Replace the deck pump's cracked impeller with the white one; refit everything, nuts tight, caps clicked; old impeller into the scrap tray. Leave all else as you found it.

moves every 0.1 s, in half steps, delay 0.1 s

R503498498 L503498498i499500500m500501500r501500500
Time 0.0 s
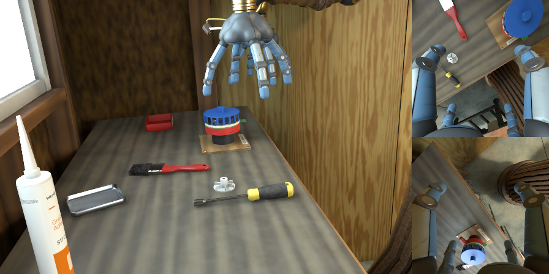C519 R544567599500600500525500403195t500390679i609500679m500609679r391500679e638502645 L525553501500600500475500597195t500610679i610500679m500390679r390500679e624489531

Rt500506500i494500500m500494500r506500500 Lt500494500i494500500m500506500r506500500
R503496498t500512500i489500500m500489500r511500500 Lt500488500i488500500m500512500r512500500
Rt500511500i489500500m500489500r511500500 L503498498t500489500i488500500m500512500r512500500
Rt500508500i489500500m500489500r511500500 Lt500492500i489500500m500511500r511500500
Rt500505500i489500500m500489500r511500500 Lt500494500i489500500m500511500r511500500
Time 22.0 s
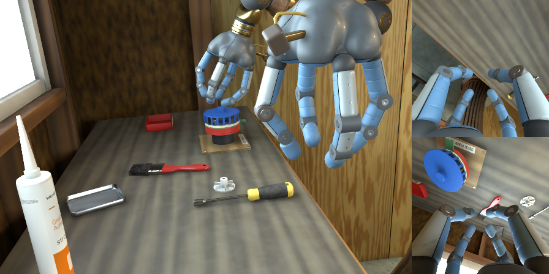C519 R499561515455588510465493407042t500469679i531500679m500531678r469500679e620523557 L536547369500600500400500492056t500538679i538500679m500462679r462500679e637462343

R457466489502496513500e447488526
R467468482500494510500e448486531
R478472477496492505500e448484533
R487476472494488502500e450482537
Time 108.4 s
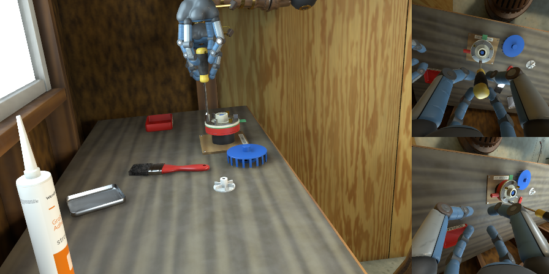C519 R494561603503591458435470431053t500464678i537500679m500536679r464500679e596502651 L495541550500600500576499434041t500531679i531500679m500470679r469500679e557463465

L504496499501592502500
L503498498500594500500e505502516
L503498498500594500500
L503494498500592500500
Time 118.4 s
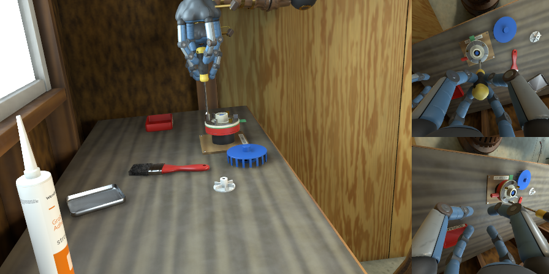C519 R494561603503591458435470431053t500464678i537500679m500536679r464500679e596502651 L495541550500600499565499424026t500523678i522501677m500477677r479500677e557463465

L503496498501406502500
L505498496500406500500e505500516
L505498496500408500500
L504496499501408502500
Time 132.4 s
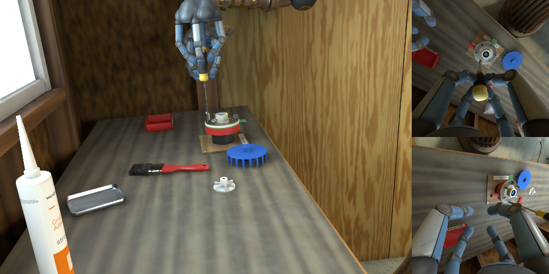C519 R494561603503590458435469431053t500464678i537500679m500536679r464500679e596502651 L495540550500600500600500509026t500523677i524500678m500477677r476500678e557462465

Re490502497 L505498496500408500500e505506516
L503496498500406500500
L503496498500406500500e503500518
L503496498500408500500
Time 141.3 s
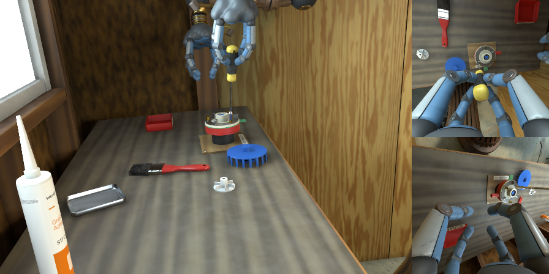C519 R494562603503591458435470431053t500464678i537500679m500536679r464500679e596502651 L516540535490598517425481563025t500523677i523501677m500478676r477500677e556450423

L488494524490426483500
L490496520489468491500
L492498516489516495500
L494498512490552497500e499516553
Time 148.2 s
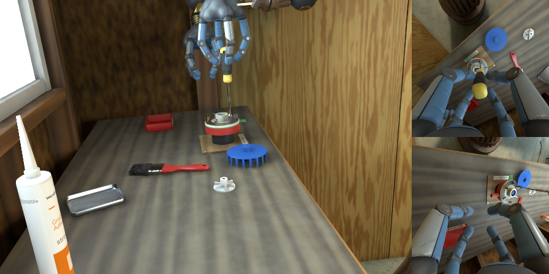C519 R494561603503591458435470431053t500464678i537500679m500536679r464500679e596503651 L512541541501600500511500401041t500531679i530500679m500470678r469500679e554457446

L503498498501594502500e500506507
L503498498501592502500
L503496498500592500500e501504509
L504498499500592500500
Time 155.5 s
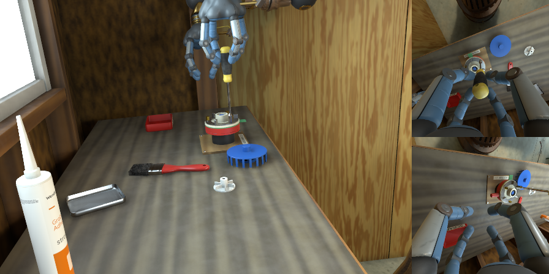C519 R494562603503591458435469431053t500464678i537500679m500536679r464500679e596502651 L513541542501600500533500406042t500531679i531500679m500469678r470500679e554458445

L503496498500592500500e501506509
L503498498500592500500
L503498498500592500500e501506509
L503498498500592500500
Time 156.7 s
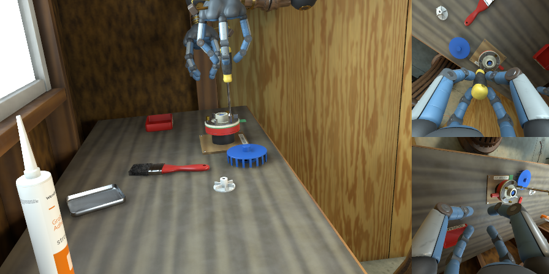C519 R494561603503591458435470431053t500464678i537500679m500536679r464500679e596502651 L512541542500600500403500522035t500527679i528500679m500472679r472500679e554460445

L505498496500542500500t500496500i495500500m500504500r505500500
L503496498500496500500m500504500
L503498498501448502500t500496498i493500497m500506497r506500497
L503498498501416502500t500490494i485500491m500515492r515500491e500500507
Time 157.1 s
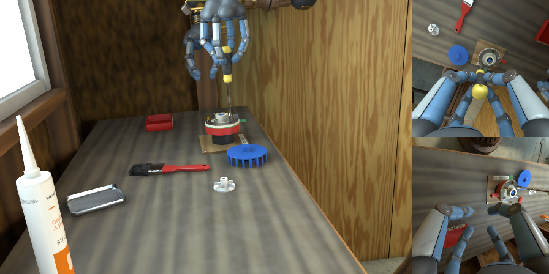C519 R494561603503591458435470431053t500464678i537500679m500536679r464500679e596502651 L513541542500600500403500523030t500524679i525500679m500474679r475500679e554460445

L503498498500406500500t500486491i479500487m500520488r521501487
L503496498500404500500i479499488m500520489r521501488e499502516
Re489496495 L504498499500404500500t500487493m499520489e501498512
L503498498500404500500i479498488
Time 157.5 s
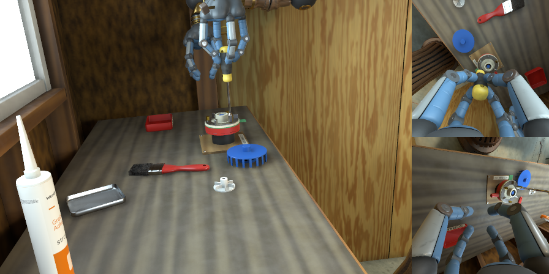C519 R494561603503591458435470430053t500464678i537500679m500536679r464500679e596501651 L512541542500600500412500453027t500523677i523501678m501476677r477499678e554459445

L503496498500404500500e501500509
L503496498500404500500
L503496498500406500500e501500509
L503498498500406500500
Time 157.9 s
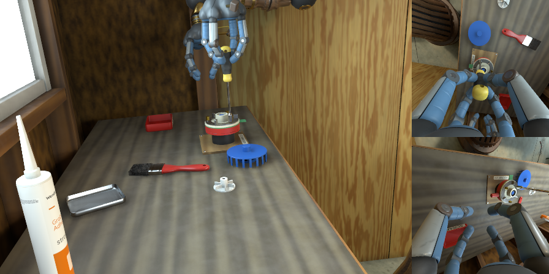C519 R494561603503591458435470431053t500464678i537500679m500536679r464500679e596502651 L512541541500600500466500406027t500523677i523501678m500476677r477499678e554459445

L503498498500404500500e501496509
L503496498500404500500
L503498498500404500500i479497488r520503488
L504498499500404500500e501500509
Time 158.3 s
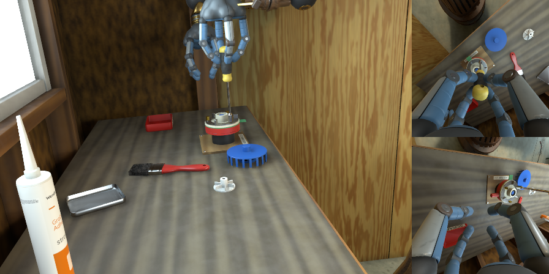C519 R494561603503591458435470431053t500464678i537500679m500536679r464500679e596502651 L513541542500600500538500408027t500523677i523501678m500476677r476499678e554458446

L503498498500406500500
L503498498501406502500e500496507
L503498498501404502500
L503496498500404500500e501498509
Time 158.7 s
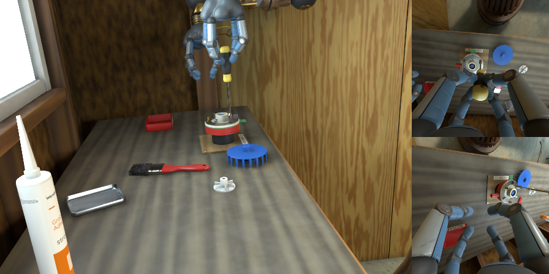C519 R494561603503591458435469431053t500464678i537500679m500536679r464500679e596502651 L513541542500600500590500456027t500523677i523501678m500476677r476499677e554457446

L503496498500406500500
L503496498500406500500e502498506
L503498498500404500500
L503498498501404502500e500498510
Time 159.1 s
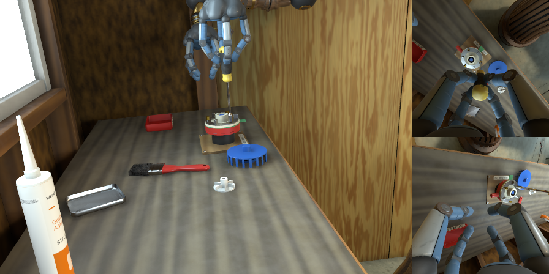C519 R494561603503591458435470431053t500464678i537500679m500536679r464500679e596502651 L512541542500600500596500528027t500523677i523501678m500476677r476499677e554456446

L503496498501404502500e501490509
L503496498500404500500
L503496498500406500500e501496512
L503498498500406500500t500490495i483497491m500516492r517503492
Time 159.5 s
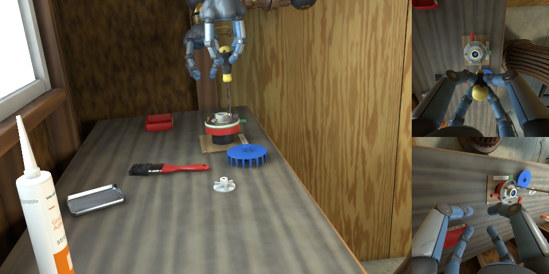C519 R494561603503591458435470431053t500464678i537500679m500536679r464500679e596502651 L512541542500600500553500585027t500523677i523501678m500476677r476499677e554453446

L503498498501404502500t500496498i493499497m500506497r507501497e501488512
L506498498501406502500t500501500i501500500m500499500r499500500e506448525
L503496498500434500500t500501500i501500500m500499500e508446528
L503496498500472500500t500502500i502500500m500499500r499500500
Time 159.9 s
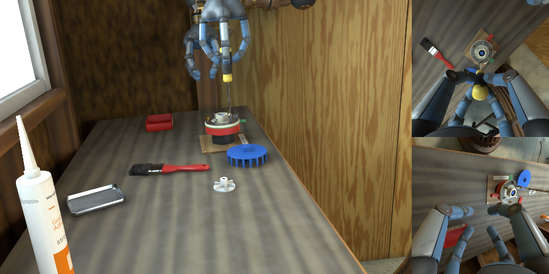C519 R494561603503591458435470430053t500464678i537500679m500536679r464500679e596502651 L513541541500600500492500600031t500524678i525501678m500474678r474499678e556444449

L503498498t500502499i502500499m500498499r498500499
Lt500502499i502500499m500497499r497500499
Lt500502500m500498500
Lt500502501i503500501r498500501
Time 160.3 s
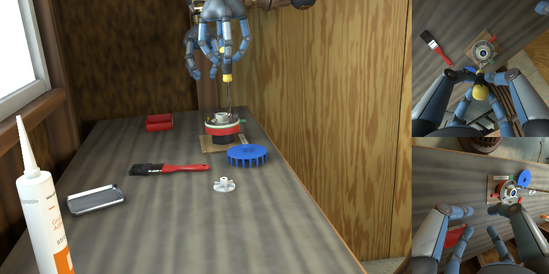C519 R494561603503591458435470431053t500464678i537500679m500536679r464500679e596502651 L512541541500600500489500599035t500527677i527501677m500472677r472499677e556444449

L504498499500512500500t500503501i503499501m500498501r498501501
L506498501500548500500t500503501m500498501e494554495
L504498499500580500500r499501501e493566490
L501500494500592500500
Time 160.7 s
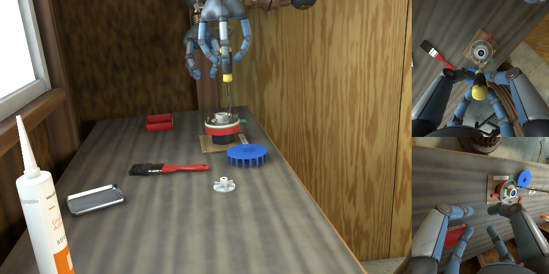C519 R495561603503591458435469431053t500464678i537500679m500536679r464500679e596502651 L513541542500600500522500597040t500530678i530500678m500470678r470500678e555451447

L501498494500594500500
L503498498500594500500i501500500e501514504
L504498499501594502500
L504498499501594502500e498510511
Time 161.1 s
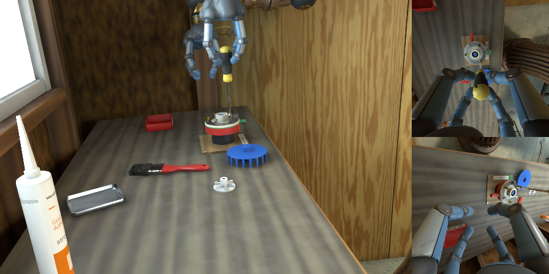C519 R494561603503591458435470430053t500464678i537500679m500536679r464500679e596502651 L512541541500600500576500565040t500530678i530500678m500470678r470500679e554454446

L505498496500594500500
L503496498500594500500
L503500498500594500500e499514513
L503500498500594500500
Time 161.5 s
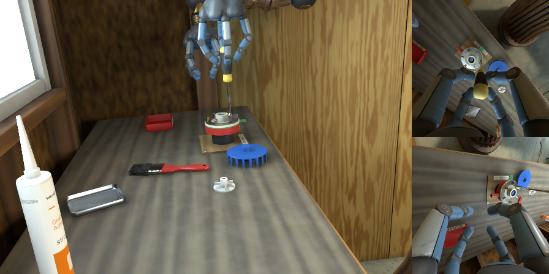C519 R494561603503591458435470431053t500464678i537500679m500536679r464500679e596502651 L513541541500600501600500499040t500530678i531500678m500470678r470500679e554456445

L504498499500592500500e501504512
L503498498500592500500
L503496498501594502500
L503498498500594500500e501506509
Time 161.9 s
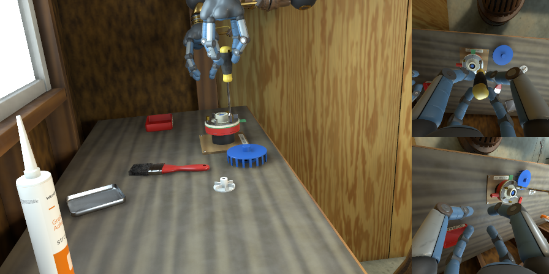C519 R494561603503591458435469431053t500464678i537500679m500536679r464500679e596502651 L513541541501600500568500427040t500530678i531500678m500470678r470500679e554458445

L502498499500594500500
L503498500500594500500
L504498499501594502500e500506510
L503498498501592502500
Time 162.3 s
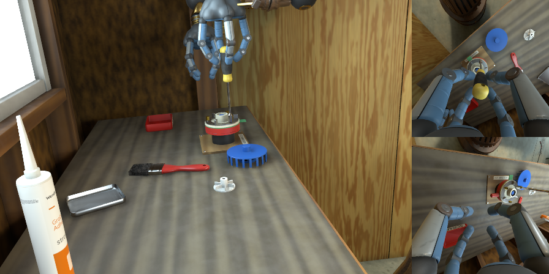C519 R494561603503591458435470431053t500464678i537500679m500536679r464500679e596502651 L513541542501600500503500400040t500530678i531500678m500470678r470500679e554458446

L502498496498592501500
L505498496498594501500e501504512
L506498498500594500500
L503498498500594500500e502504506
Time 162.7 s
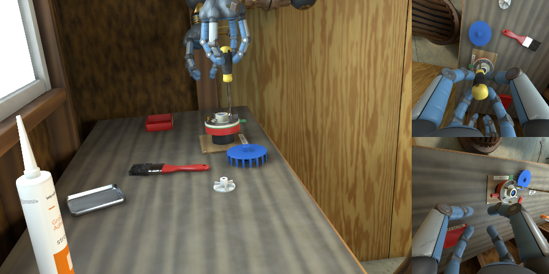C519 R494561603503591458435470431053t500464678i537500679m500536679r464500679e596502651 L513541542500600499437500423041t500530678i531500678m500470678r470500679e554459446

L503498498500594500500
L503496498500594500500e500510507
L503498498500592500500e501506509
L503500498501592502500r501500500
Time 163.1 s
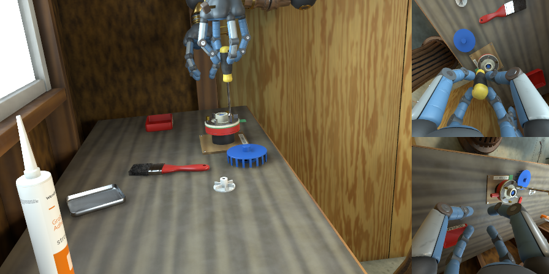C519 R494561603503591458435469430053t500464678i537500679m500536679r464500679e596501651 L513540541500600499401500483041t500530678i531500678m500470678r470500679e554459446

L504500499501594502500t500496501i496500501m500504501r505500500e500506507
L502496499500594500500
L503498498500578500500t500495500i495500500m500505500r505500500
L503498498500542500500m500503499r502500499
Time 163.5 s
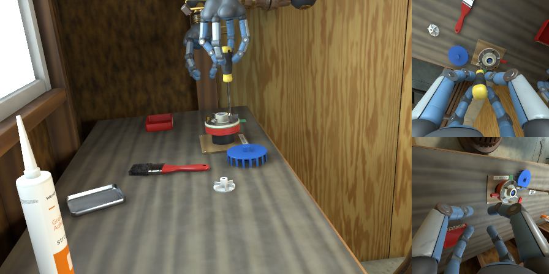C519 R494561603503591458435470431053t500464678i537500679m500536679r464500679e596502651 L513541542500600499412500548033t500526679i527500679m500473679r474500679e554461445

Re492500496 L503498498500498500500t500495498i493500497m500507497r506500497e501498509
L503498498500450500500t500491495i486500493m500514493r514500493e501498509
L503496498501418502500t500486493i479500489m500521489r521500489
L503496498501406502500t500486493i477500488m500522488r523499488e500500510
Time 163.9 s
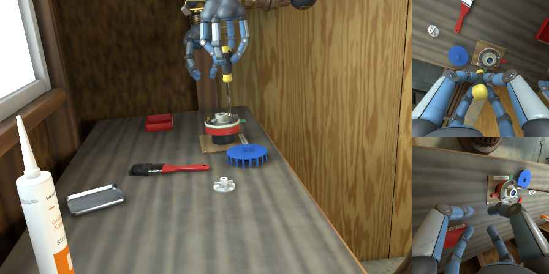C519 R494561603503591458435470431053t500464678i537500679m500536679r464500679e596502651 L512541542500600500402500521026t500522678i524500678m500477678r476501678e554461445

L503496498500406500500t500487493i478500488r522499488
L504496499500406500500m500520489e501500514
L504498499500406500500
L503496498500408500500e501498509
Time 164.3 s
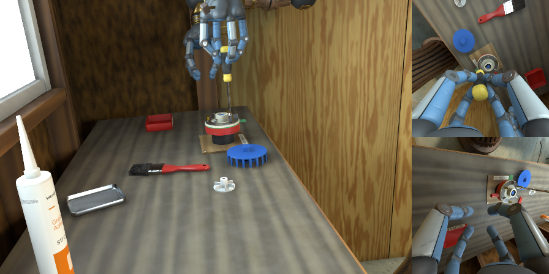C519 R494561603503591458435470431053t500464678i537500679m500536679r464500679e596502651 L513541542500600499413500451025t500522678i524500678m500477678r477501678e554460446

L503496498500408500500
L503498498500406500500e501498509
L503498498500406500500
L503498498500408500500e501498509
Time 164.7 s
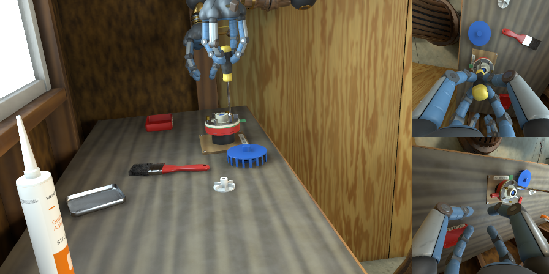C519 R494561603503591458435470431053t500464678i537500679m500536679r464500679e596502651 L512541541500600499466500406025t500522677i524500678m500477678r477501678e554459446

L503498498500408500500
L503496498500406500500e502498506
L503498498500406500500
L503498498500408500500e502498506
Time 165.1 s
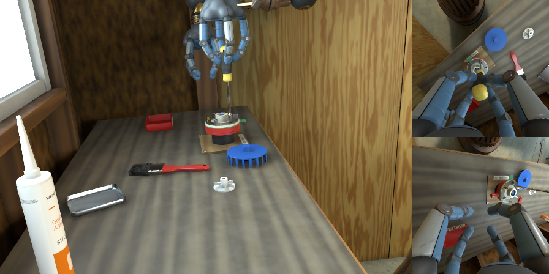C519 R494561603503591458435470431053t500464678i537500679m500536679r464500679e596502651 L513541541501600500536499407025t500522677i524500678m500477678r477501678e554458446

L503496498501408502500
L503496498501406502500
L503498498500406500500e501498509
L503498498500408500500
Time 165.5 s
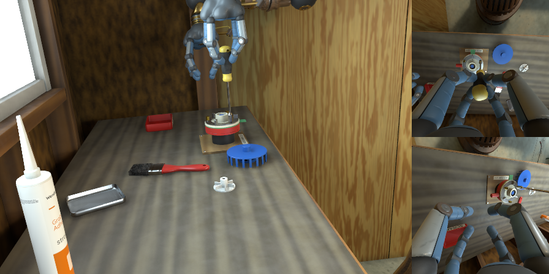C519 R494561603503591458435470431053t500464678i537500679m500536679r464500679e596502651 L513541541500600500588500453025t500522677i524500678m500477678r477501678e554457446

L504496499500408500500e501496509
L503498498500406500500m499520488r522498487
L503498498500406500500e501496509
L503498498501406502500
